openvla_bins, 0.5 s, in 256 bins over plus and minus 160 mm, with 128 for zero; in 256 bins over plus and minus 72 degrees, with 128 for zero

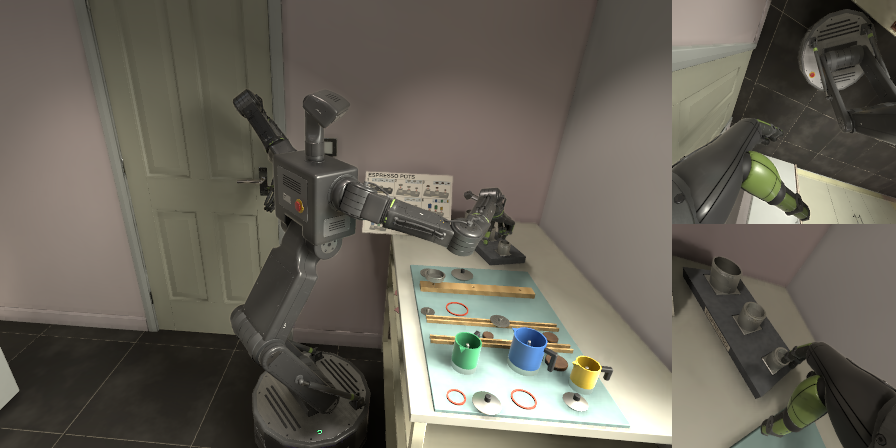R 603 56 1493, -2 90 43, 81 -24 53, 86, tips 15 -4 125, 24 97 126, 6 97 126, -10 40 66, -22 40 59. L -290 -104 1691, -52 60 -61, -1 -72 -70, 96, tips 15 12 123, 21 -106 124, 4 -106 125, -13 -107 122, -28 -104 102. Base. Camera 785, 2 -91 -42

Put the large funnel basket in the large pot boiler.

76 144 94 129 96 114 229 128 128 128 128 128 128 128 128 128 128 128 128 128 128 128 128 128 128 128 128 128 255 128 128 128 128 128 128 128 128 128 128 128 128 128 128 128 128 128 128
